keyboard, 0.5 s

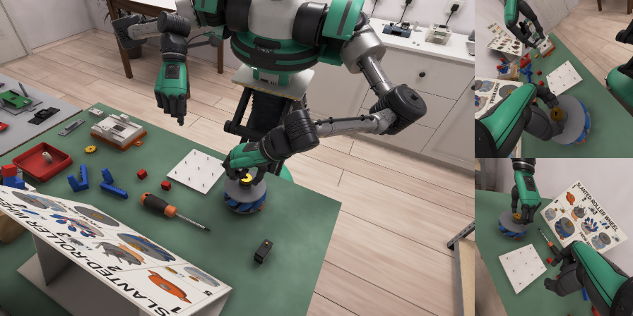R -130 421 590, 1 100 0, 0 0 -100, 16, tips 15 25 125, 15 68 126, 6 44 74, -10 41 66, -21 39 59. L 42 496 444, 0 100 0, 91 0 -42, 36, tips 15 -22 124, 24 -72 125, 7 -72 125, -10 -40 66, -22 -39 59. Base. Camera 1408, 3 69 72, 100 -4 0

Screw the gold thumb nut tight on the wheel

R> x1 L> r1 w1 q51
